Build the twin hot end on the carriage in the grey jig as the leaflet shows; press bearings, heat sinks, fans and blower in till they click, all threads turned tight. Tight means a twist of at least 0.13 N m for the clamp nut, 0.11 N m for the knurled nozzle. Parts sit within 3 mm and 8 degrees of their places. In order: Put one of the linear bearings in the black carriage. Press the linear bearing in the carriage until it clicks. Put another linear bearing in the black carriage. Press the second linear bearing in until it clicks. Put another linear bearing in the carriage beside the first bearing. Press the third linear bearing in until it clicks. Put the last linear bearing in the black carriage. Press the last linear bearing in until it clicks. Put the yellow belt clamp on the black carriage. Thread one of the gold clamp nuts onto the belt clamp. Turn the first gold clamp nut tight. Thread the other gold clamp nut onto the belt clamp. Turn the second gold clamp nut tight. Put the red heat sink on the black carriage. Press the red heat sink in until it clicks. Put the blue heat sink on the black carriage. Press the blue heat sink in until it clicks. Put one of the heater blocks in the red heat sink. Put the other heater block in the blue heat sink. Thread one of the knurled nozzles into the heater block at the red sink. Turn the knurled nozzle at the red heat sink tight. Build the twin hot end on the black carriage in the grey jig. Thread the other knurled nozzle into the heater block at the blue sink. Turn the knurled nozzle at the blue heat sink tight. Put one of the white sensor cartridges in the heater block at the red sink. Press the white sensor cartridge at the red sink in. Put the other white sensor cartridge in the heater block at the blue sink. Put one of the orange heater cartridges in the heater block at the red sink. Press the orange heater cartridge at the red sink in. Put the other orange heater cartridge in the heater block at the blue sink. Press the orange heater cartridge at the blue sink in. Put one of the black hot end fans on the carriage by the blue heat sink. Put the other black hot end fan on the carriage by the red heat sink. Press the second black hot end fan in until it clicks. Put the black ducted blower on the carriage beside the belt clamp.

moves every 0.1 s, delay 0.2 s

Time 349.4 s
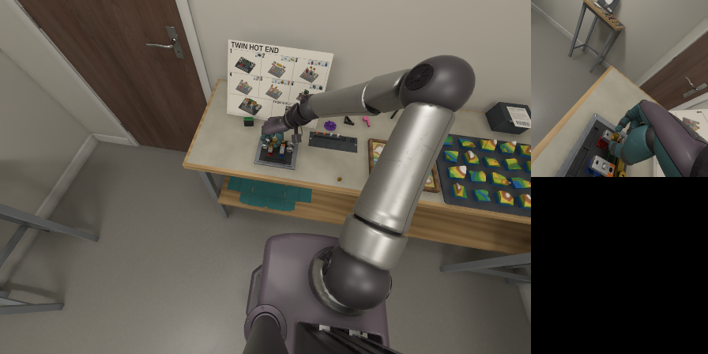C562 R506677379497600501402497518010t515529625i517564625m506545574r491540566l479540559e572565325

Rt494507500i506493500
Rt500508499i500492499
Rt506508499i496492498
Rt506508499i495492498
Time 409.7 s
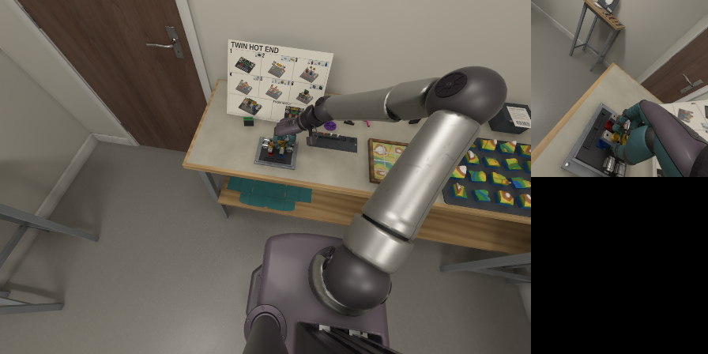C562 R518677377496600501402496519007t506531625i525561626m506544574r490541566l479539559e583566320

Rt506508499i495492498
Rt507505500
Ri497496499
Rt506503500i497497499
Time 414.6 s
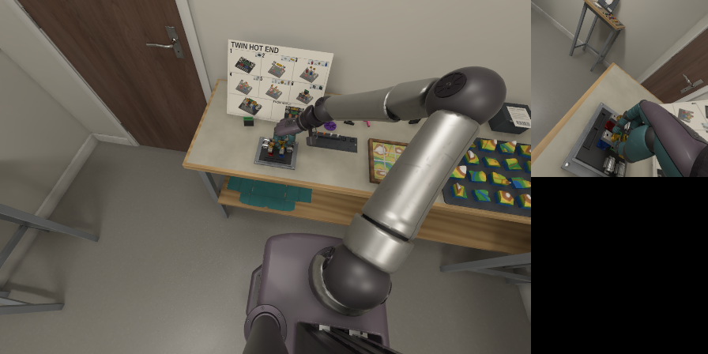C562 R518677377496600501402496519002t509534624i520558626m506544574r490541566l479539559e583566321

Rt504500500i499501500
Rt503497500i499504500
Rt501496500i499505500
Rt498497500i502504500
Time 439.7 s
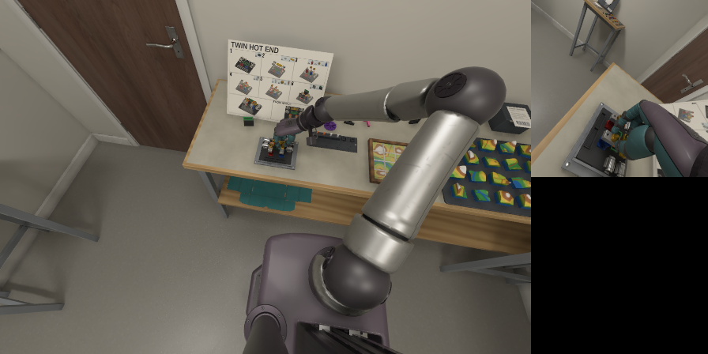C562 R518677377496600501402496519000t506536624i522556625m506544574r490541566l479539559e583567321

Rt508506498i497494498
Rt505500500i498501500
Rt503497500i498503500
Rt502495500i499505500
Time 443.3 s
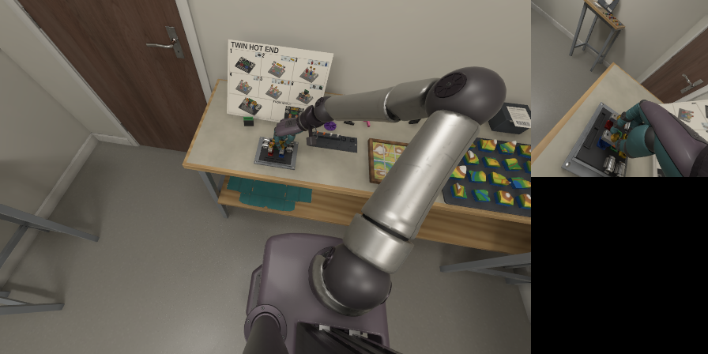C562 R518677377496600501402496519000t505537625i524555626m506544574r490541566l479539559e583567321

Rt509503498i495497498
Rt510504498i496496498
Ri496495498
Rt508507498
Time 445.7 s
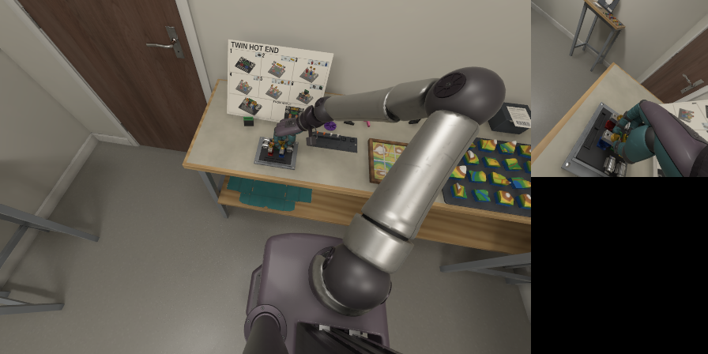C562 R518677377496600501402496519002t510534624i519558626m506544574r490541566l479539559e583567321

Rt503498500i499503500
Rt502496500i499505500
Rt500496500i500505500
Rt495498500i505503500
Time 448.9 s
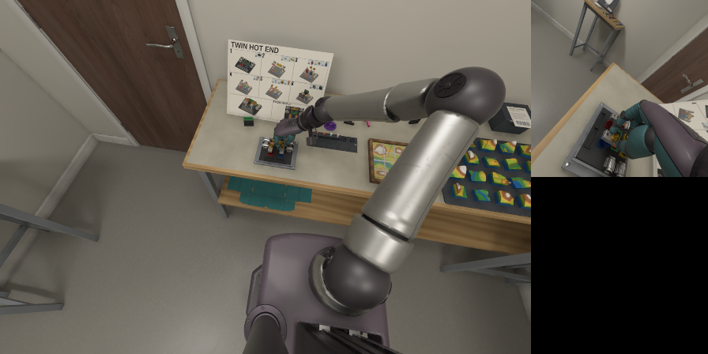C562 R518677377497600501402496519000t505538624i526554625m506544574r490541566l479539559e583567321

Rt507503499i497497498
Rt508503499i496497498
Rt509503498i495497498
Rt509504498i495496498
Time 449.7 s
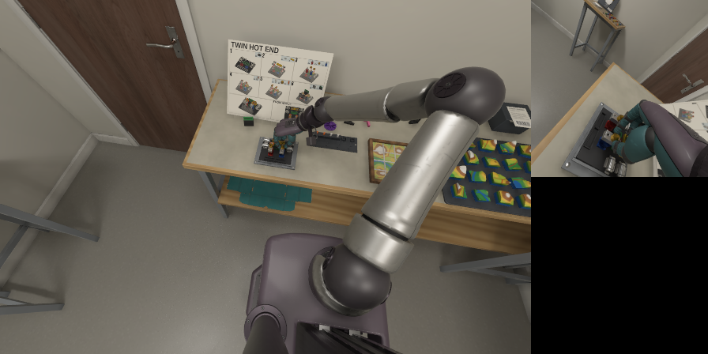C562 R518677377496600501402496519003t511533624i517558626m506544574r490541566l479539559e583567321

Rt502496500i499505500
Rt499496500i501504500
Rt493499500i506502500
Rt488503500i510498500
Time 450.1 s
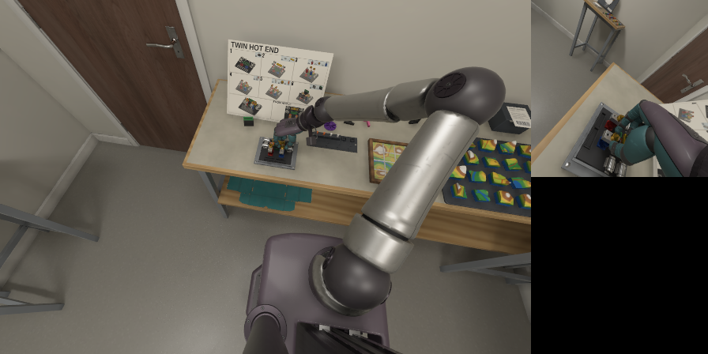C562 R518677377496600501402496519007t516531624i515561626m506544574r490541566l479539559e583567321

Rt487506500i511494500
Rt492507500i507493500
Rt499508499i501493499
Rt506508499i497492498
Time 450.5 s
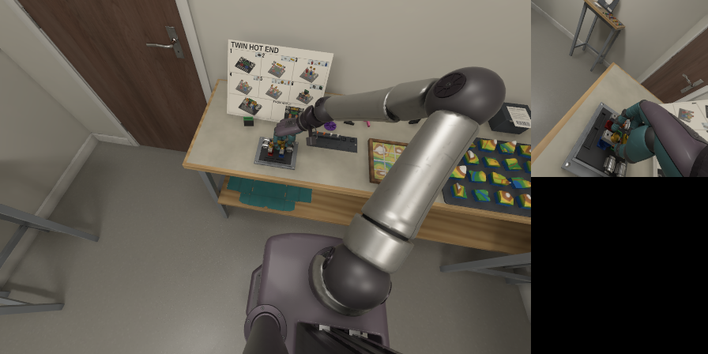C562 R518677377496600501402496519005t503532625i527560626m506544574r490541566l479539559e583567321

Rt507508499i495492498
Rt507504500i497496499
Rt506503500i497496499
Rt507503499i497497498
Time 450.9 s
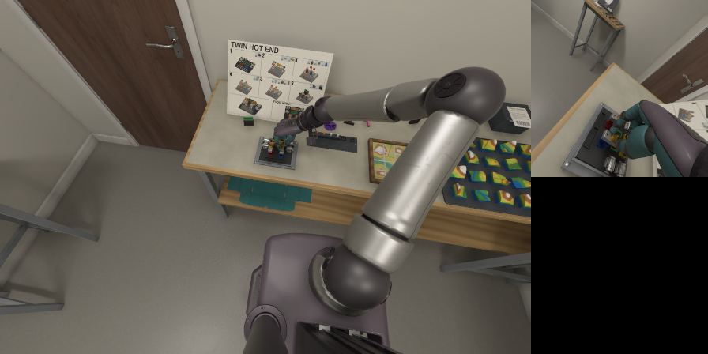C562 R518677377496600501402496519000t505538624i525554626m506544574r490541566l479539559e583567321

Rt508503499i496497498
Rt509503499i496497498
Rt509504498i495496498
Rt509505498i495495498
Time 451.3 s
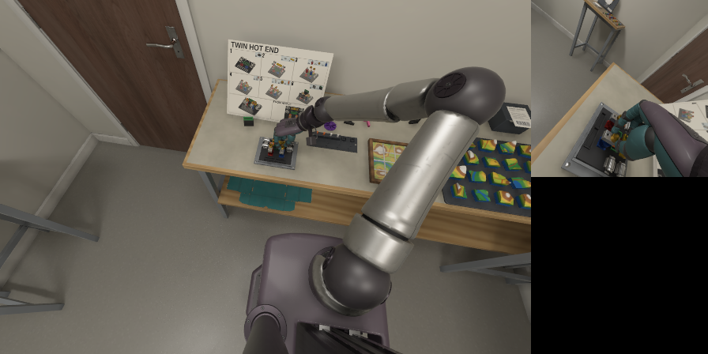C562 R518677377496600501402496519000t506536624i522556626m506544574r490541566l479539559e583567321

Rt509506498
Ri499494498
Rt504499500i499502500
Rt502496500i499505500
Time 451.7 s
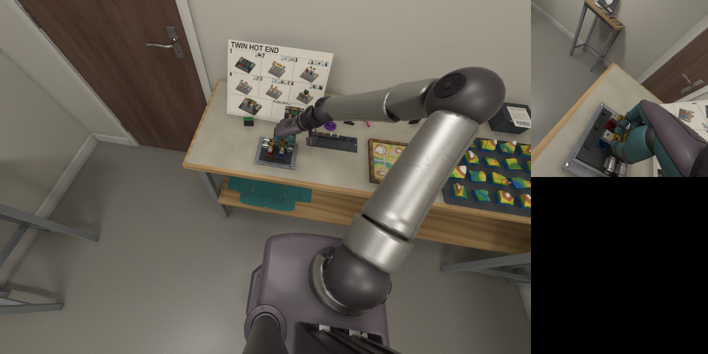C562 R518677377496600501402496519003t513533624i516558626m506544574r490541566l479539559e583567321

Rt501496500
Rt496497500i504503500
Rt490501500i509499500
Rt487505500i512496500
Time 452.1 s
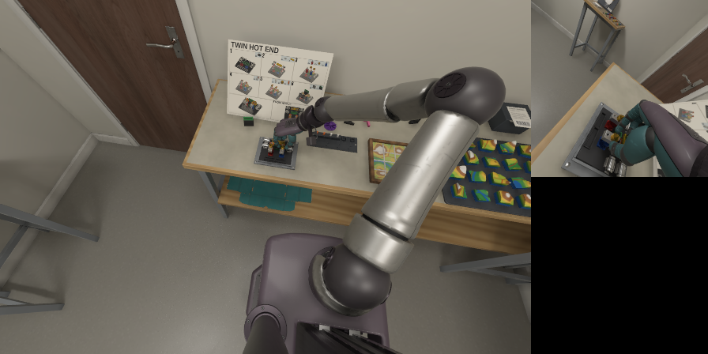C562 R518677377496600501402496519009t515529624i515562626m507544574r490541566l479539559e583567321

Rt490507500i509494500
Rt497507499i504493499
Rt503508499i498492499
Rt506508499i495492498
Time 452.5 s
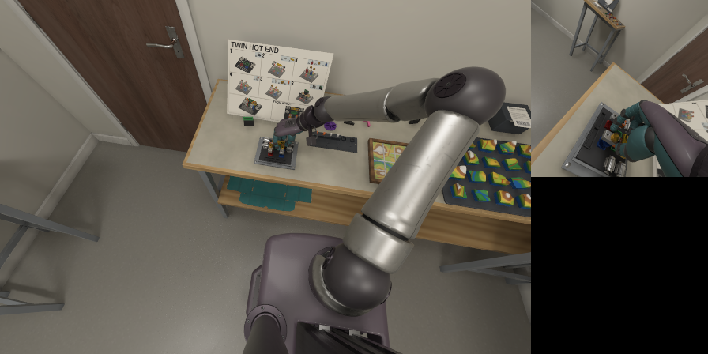C562 R518677377496600501402496519003t502534624i528558626m506544574r490541566l479539559e583567321

Rt507505500
Rt506504500i497496499
Rt506503500i497497499
Rt507503499i496497498
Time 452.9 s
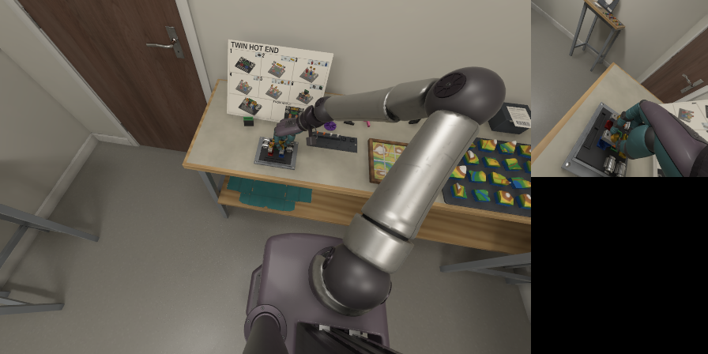C562 R518677377496600501402496519000t505537624i525554625m506544574r490541566l479539559e583567321

Rt508503499i496497498
Rt509504498i496497498
Rt510505498i496496498
Ri496495498
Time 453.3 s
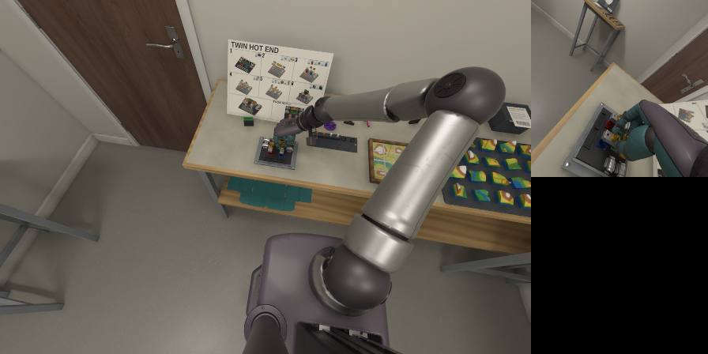C562 R518677377496600501402496519000t507535624i521557626m506544574r490541566l479539559e583567321

Rt508506498
Rt504499500i498501500
Rt503497500i499504500
Rt502496500i499505500
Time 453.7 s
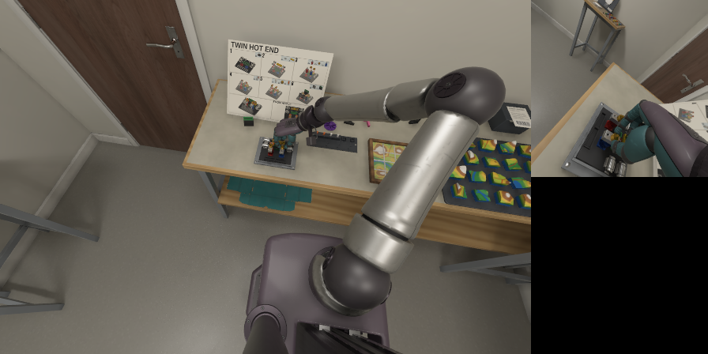C562 R518677377496600501402496519004t514533624i516559626m506544574r490541566l479539559e583567321

Rt498497500i502504500
R500500499t492499500i507501500
Rt487503500i511497500
Rt488506500i511494500
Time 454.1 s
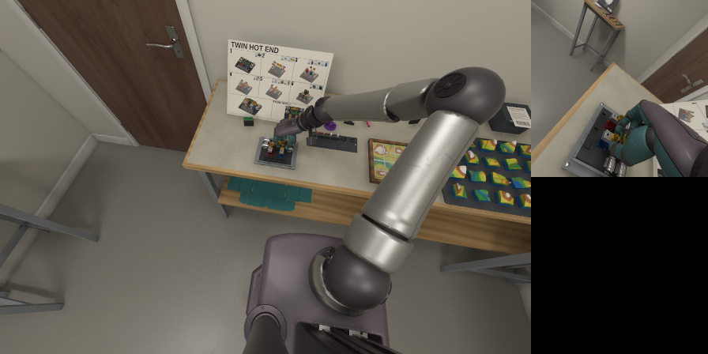C562 R518677377496600501402496519010t515529624i516563626m507544574r490541566l479539559e583567321

Rt494507500i506493500
Rt501508499i500492499
Rt506508499i496492498
Rt506507499i495492498
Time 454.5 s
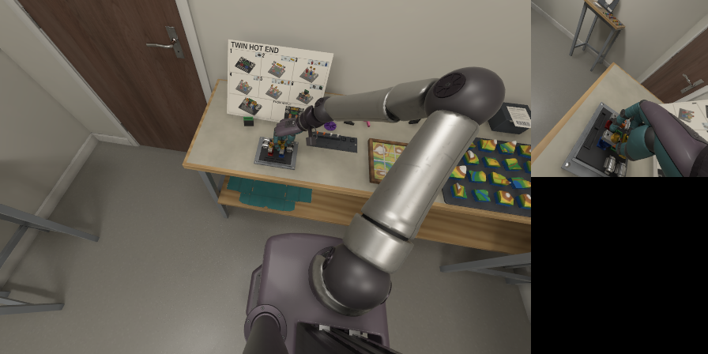C562 R517677377496600501402496519003t502534624i528558626m506544574r490541566l479539559e583567321

Rt506504500i496496499
Rt506503500i497497499
Rt507503499i497497498
Rt508503499i496497498
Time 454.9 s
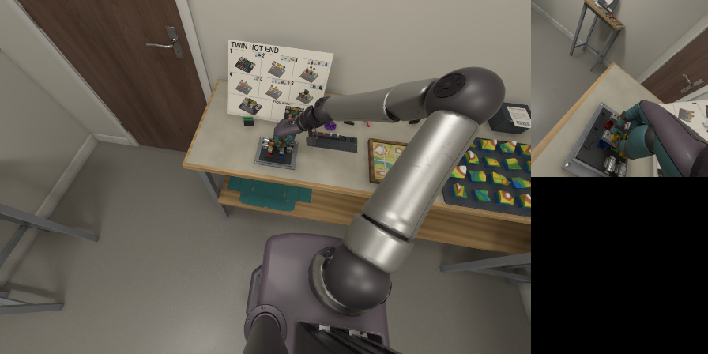C562 R517677377496600501402496519000t505537624i524554626m506544574r490541566l479539559e583567321

Rt509504498i496497498
Rt509504498i495496498
Rt509505498i496496498
Rt508506498
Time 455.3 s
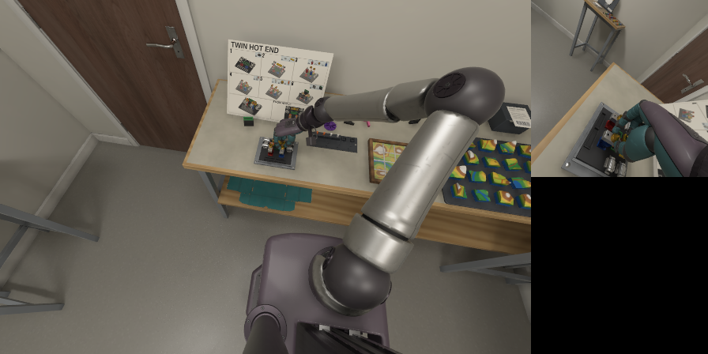C562 R517677377496600501402496519001t508534624i520557626m506544574r490541566l479539559e583567321

Rt507507498
Rt504498500i499503500
Rt503495500i499505500
Rt500496500i500505500
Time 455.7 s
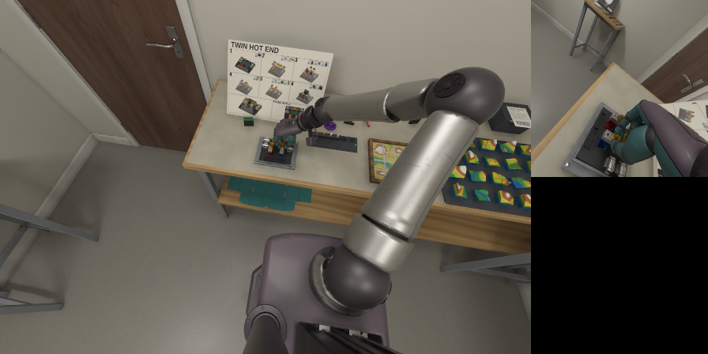C562 R518678377496600501402496519004t514533624i516558625m506544574r490541566l479539559e583567321

Rt494498500i504503500
Rt489502500i510498500
Rt487506500i512495500
Rt491507500i508493500
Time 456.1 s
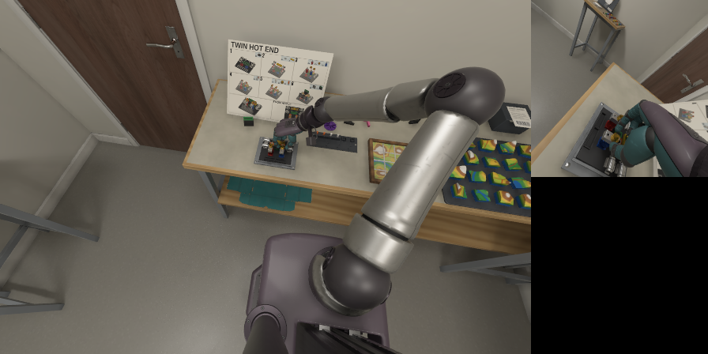C562 R517677377496600501402496519010t513529624i518563625m506544574r490541566l479539559e583567321

Rt498507500i502493500
Rt504508500i497492499
Rt507508499i495492498
Rt506505500i496495499
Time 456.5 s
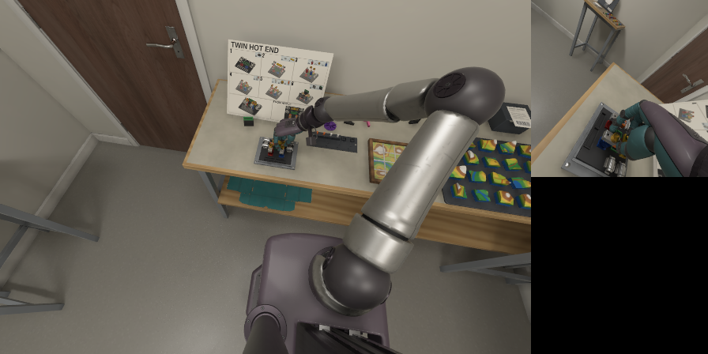C562 R517677377496600501402496519000t503536624i528556626m506544574r490541566l479539559e583567321

Rt506504500i497497499
Rt507503499i497497498
Ri496497498
Rt509503498i496497498
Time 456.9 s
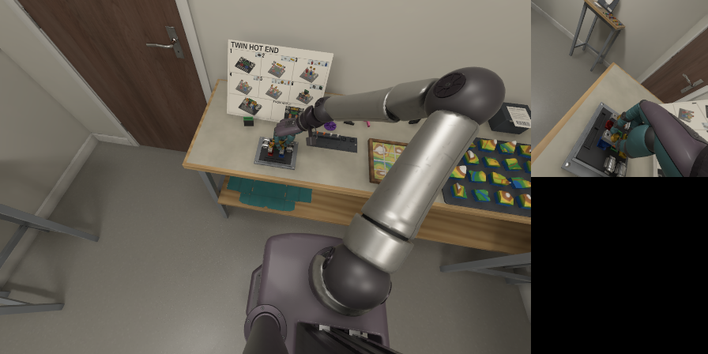C562 R517677377496600501402496519000t505537625i524554626m506544574r490541566l479539559e583567321

Rt509504498i495496498
Rt510505498i496496498
Ri497495498
Rt507507498
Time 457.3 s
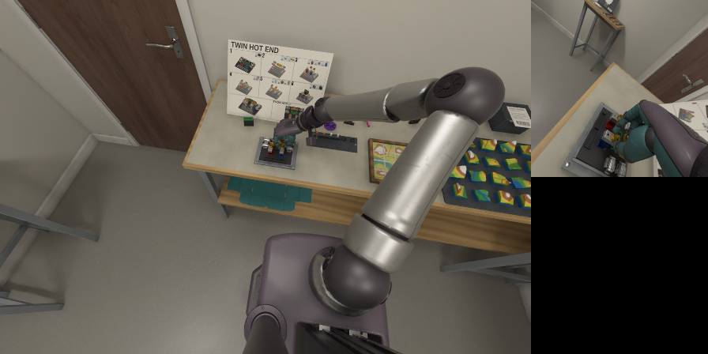C562 R517678377496600501402496519002t509534624i519557626m506544574r490541566l479539559e583567321

Rt504499500i499502500
Rt503496500i499505500
Rt502496500i499505500
Rt497497500i502503500
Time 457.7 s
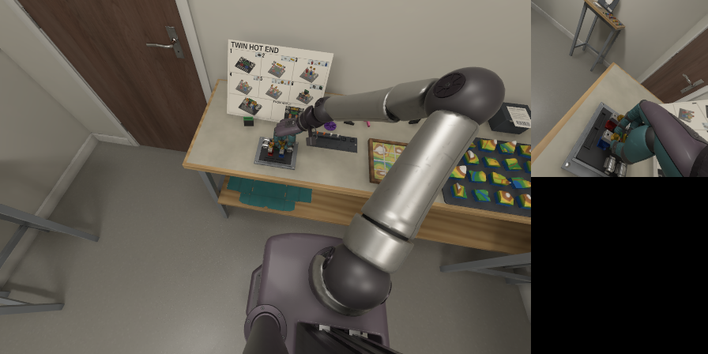C562 R518677377496600501402496519005t515532624i516559626m506544574r490541566l479539559e583567321

Rt491500500i508500500
Rt487504500i511496500
Rt488507500i510494500
Rt495507500i505493500
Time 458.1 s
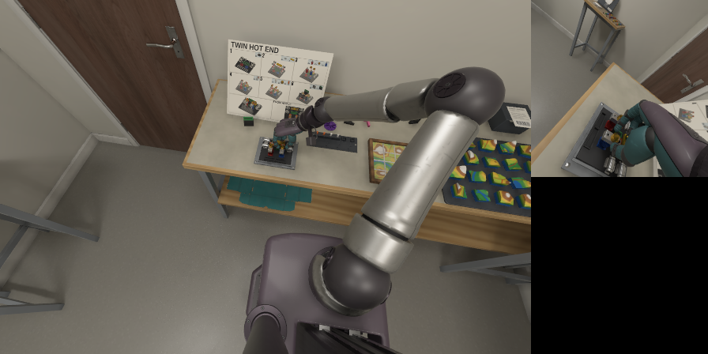C562 R517677377496600501402496519010t510529624i521563626m506544574r490541566l479539559e583567321

Rt502508499i499493499
Rt506508499i495492498
Rt507505500
Ri497496499
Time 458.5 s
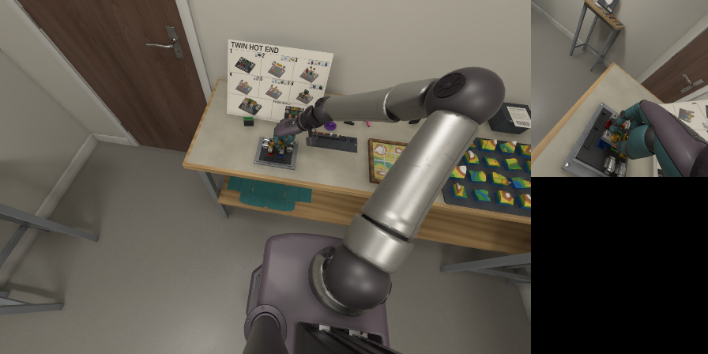C562 R518677377496600501402496519000t504537624i527555625m506544574r490541566l479539559e583567321

Rt506503500i497497499
Rt507503499
Rt508503498i496497498
Rt509504498i496497498
Rt509504498i495496498
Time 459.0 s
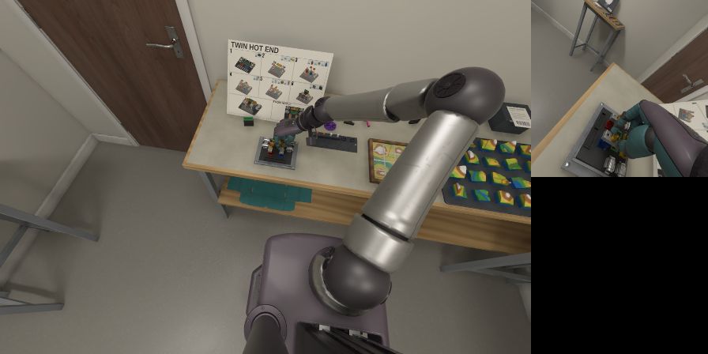C562 R517677377496600501402496519000t505537625i524555626m506544574r490541566l479539559e583567321

Rt509505498i496495498
Rt508506498i497495498
Rt505500500i498501500
Rt503498500i499504500
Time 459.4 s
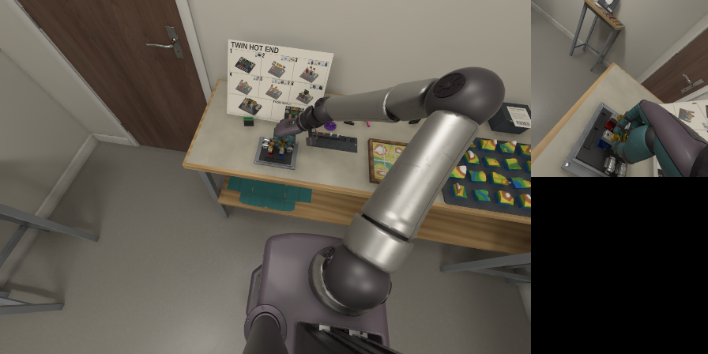C562 R517678377496600501402496519003t510533624i518558626m506544574r490541566l479539559e583567321

Rt502496500i499505500
Rt499497500i501504500
Rt494499500i506502500
Rt488503500i510498500
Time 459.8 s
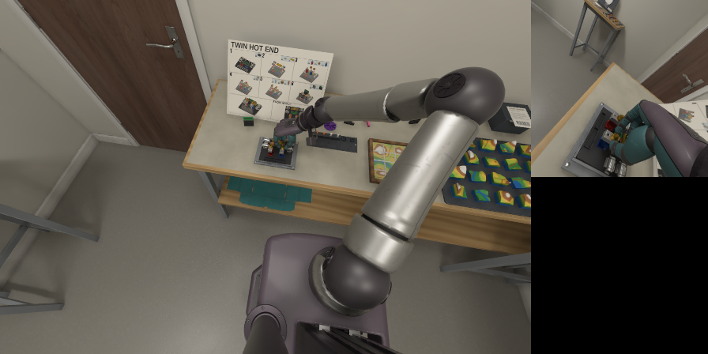C562 R517677377496600501402496519007t516531624i516561626m506544574r490541566l479539559e583567321

Rt487506500i511494500
Rt492507500i507493500
Rt499507499i501493499
Rt505508499i497492498
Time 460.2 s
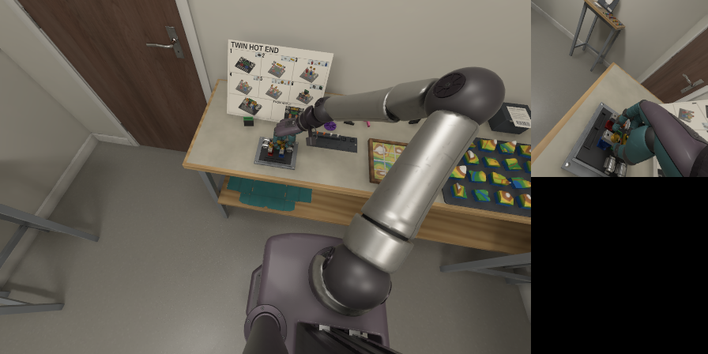C562 R517677377496600501402496519006t505531624i525561626m506544574r490541566l479539559e583567321

Rt507507499i495492498
Rt507504500i497496499
Ri497497499
Rt507503500i497497499
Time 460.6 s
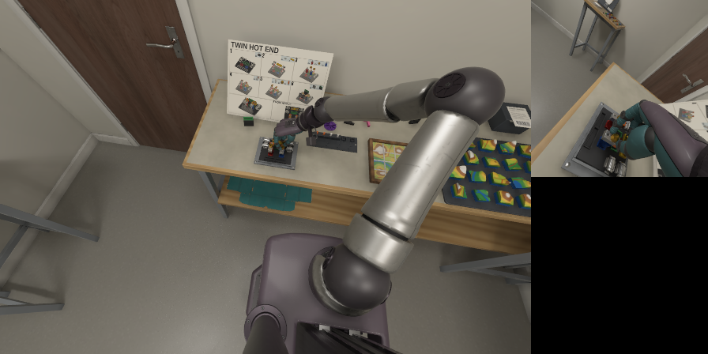C562 R518677377496600501402496519000t504538624i526554625m506544574r490541566l479539559e583567321

Rt508503499i496497498
Rt509503499i496497498
Rt509504498i495497498
Rt510505498i496496498
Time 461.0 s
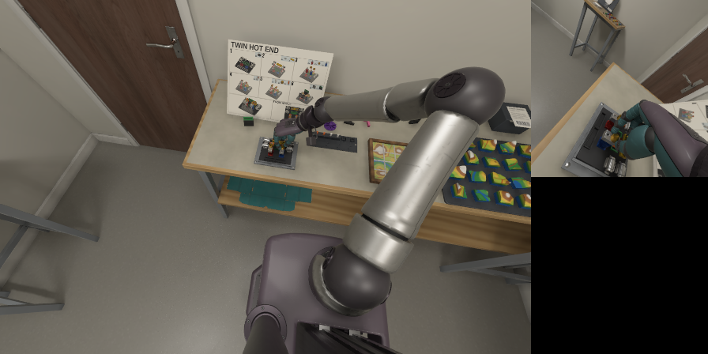C562 R517677377496600501402496519000t506536624i523555626m506544574r490541566l479539559e583567321

Ri497495498
Rt507507498
Rt503499500i498502500
Rt503496500i499505500
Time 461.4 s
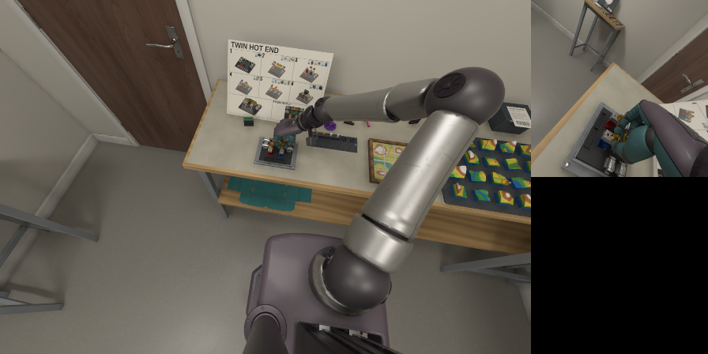C562 R518677377496600501402496519003t513533624i517558625m506544574r490541566l479539559e583567321

Rt501496500
Rt496497500i504503500
Rt490501500i509499500
Rt487505500i512496500
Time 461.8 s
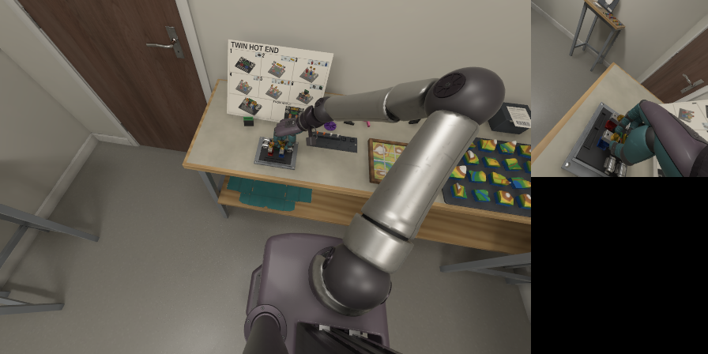C562 R517677377496600501402496519008t516530624i516562625m507544574r490541566l479539559e583567321

Rt490507500i509494500
Rt496507500i503493500
Rt503508499i498492499
Rt506508499i495492498
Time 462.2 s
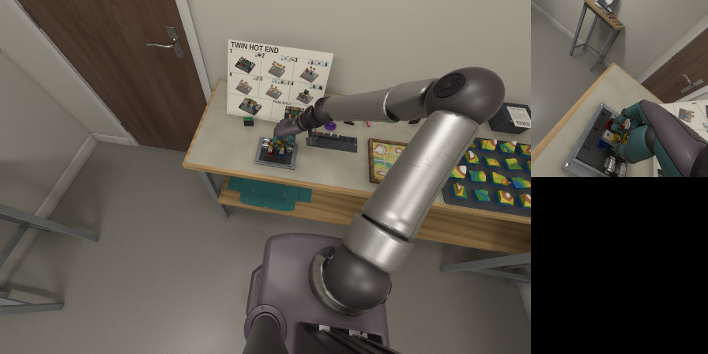C562 R517677377496600501402496519004t503533624i527559626m506544574r490541566l479539559e583567321

Rt507505500
Ri497497499
Rt507503500i497497499
Rt507503499i496497499
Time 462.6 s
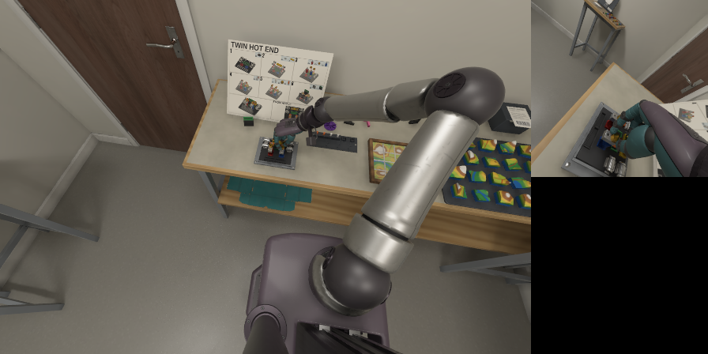C562 R518677377496600501402496519000t504538624i525554625m506544574r490541566l479539559e583567321

Rt509503498i496497498
Rt509504498i496497498
Rt510505498i496496498
Ri496495498
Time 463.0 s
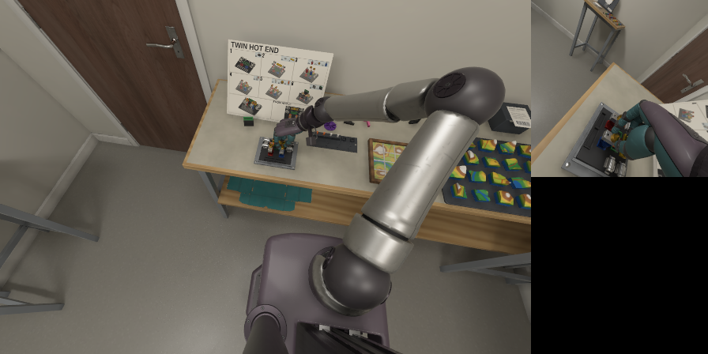C562 R517677377496600501402496519000t507535624i522556626m506544574r490541566l479539559e583567321

Rt508507498
Rt504500500i498501500
Rt503497500i499504500
Rt502496500i499505500
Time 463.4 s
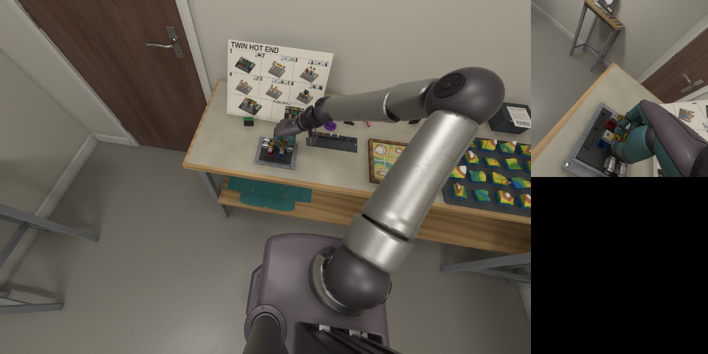C562 R517677377496600501402496519004t513533624i516558626m506544574r490541566l479539559e583567321

Rt498497500i502504500
Rt492499500i507501500
Rt488503500i511497500
Rt488506500i511494500
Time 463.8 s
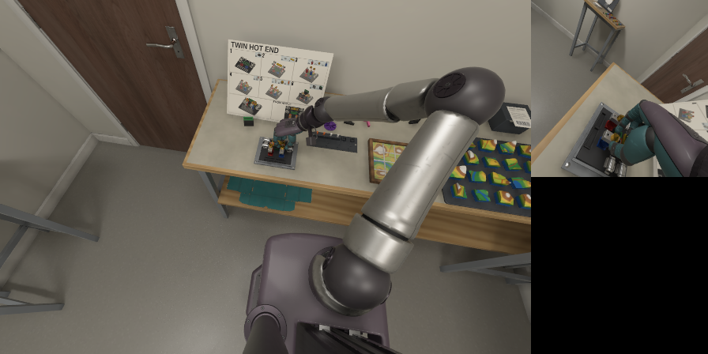C562 R517677377496600501402496519009t515529624i516563626m507544574r490541566l479539559e583567321

Rt494507500i506493500
Rt500508499i500493499
Rt506509499i496492498
Rt506508499i495493498
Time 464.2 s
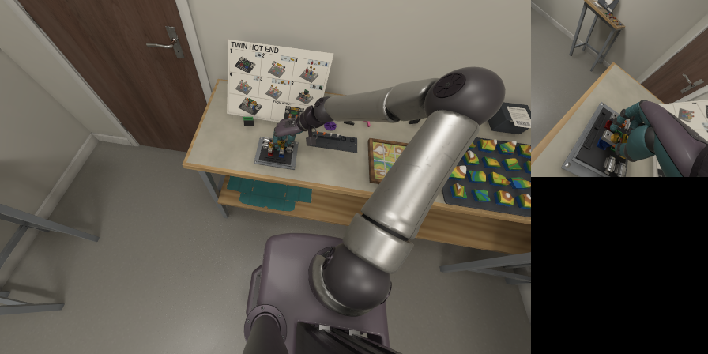C562 R517677377496600501402496519003t502533625i528558626m506544574r490541566l479539559e583567321

Rt507504500i497496499
Ri497497499
Rt507503499i497497498
Rt508503498i496497498
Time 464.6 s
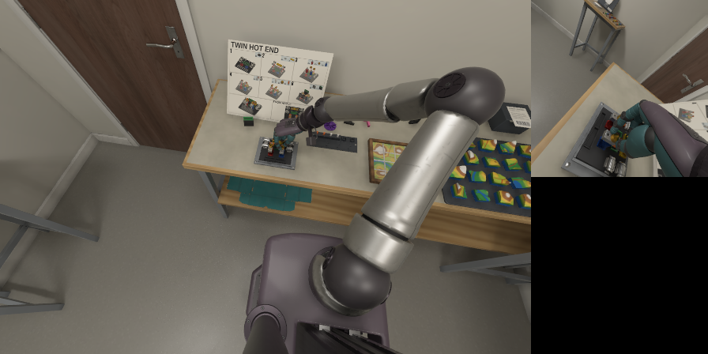C562 R518677377496600501402496519000t505538624i525554626m506544574r490541566l479539559e583567321

Rt509503498i496497498
Rt509504498i495496498
Rt509505498i495496498
Rt509506498
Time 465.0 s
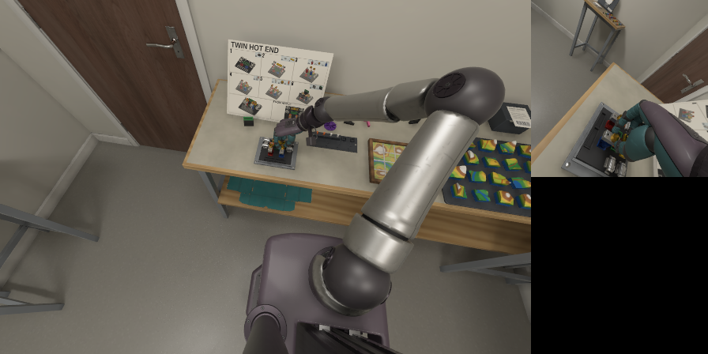C562 R517678377496600501402496519000t508535624i521557625m506544574r490541566l479539559e583567321

hold
Rt503504499i500497499
Rt502499500i500502500
Rt502495500i499505500
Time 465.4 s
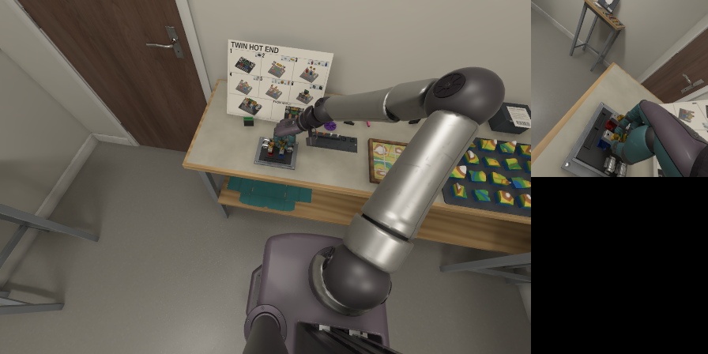C562 R518678377496600501402496519003t514533624i516558625m506544574r490541566l479539559e583567321

hold
Rt500497500
Ri500502500
hold
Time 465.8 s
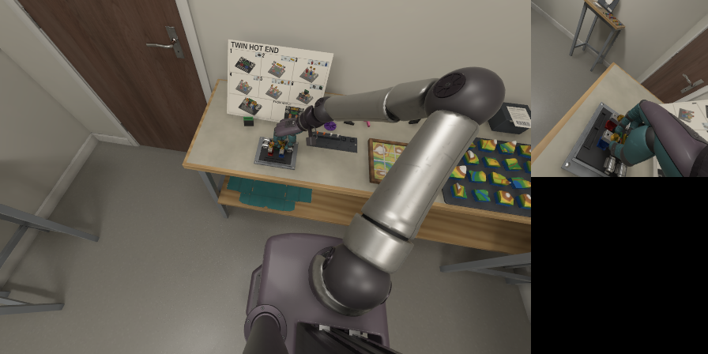C562 R517677377496600501402496519009t516529624i515562625m507544574r490541566l479539559e583567321

Ri500500501
Rt500501500i500501500
Rr500499500
hold
R501500499500496500500
R501500499500489500500
R500499499500483500500e495507508
R500499499500480500500
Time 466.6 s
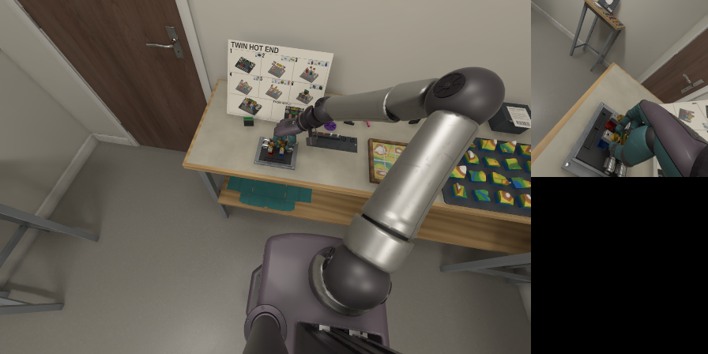C562 R518677377497600501402496518010t515529624i515564625m507544574r491540566l479539559e583567321

R500499499500480500500
R501500499500480500500
R501499499500480500500
R501499499500479500500
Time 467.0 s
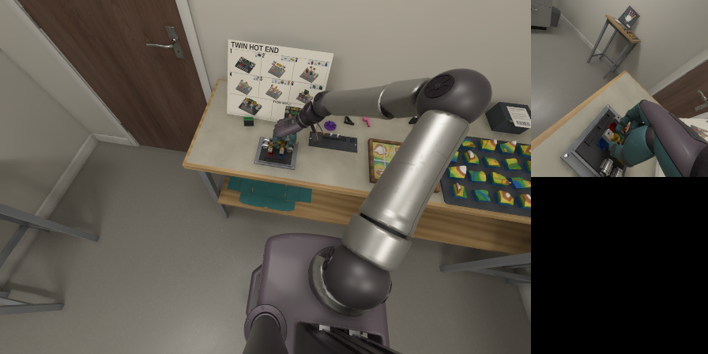C562 R518677377496600500400496499010t515529624i515564625m507544574r491540566l479539559e581570324

R500499499500479500500
R500500499500479500500
R500499499500480500500
R500499499500480500500
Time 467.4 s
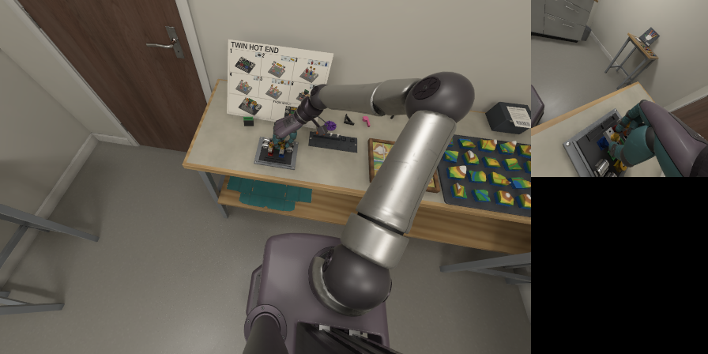C562 R518677377496600499405496470010t515529624i515564625m507544574r491540566l479539559e579574327

R500499499500484500500
R500499499500490499500
hold
hold
